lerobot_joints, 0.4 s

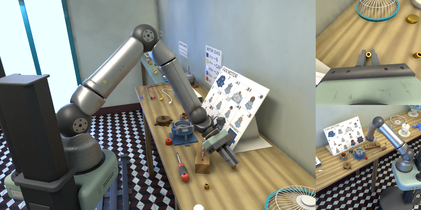R joints 34 48 -23 114 -85 30 -28, 232 -517 32, -38 -66 -64, -87 49 0, 16. Torso joints 507. Base. Camera -613 -518 610, 88 29 -38, 29 -95 -7
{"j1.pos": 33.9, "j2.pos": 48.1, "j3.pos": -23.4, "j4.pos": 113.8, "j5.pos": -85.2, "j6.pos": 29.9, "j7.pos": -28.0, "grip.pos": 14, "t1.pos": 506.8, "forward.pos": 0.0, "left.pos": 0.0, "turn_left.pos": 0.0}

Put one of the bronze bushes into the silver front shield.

{"j1.pos": 26.9, "j2.pos": 39.0, "j3.pos": -23.5, "j4.pos": 122.0, "j5.pos": -91.9, "j6.pos": 30.3, "j7.pos": -27.0, "grip.pos": 7, "t1.pos": 506.8, "forward.pos": 0.3, "left.pos": 0.1, "turn_left.pos": 0.0}
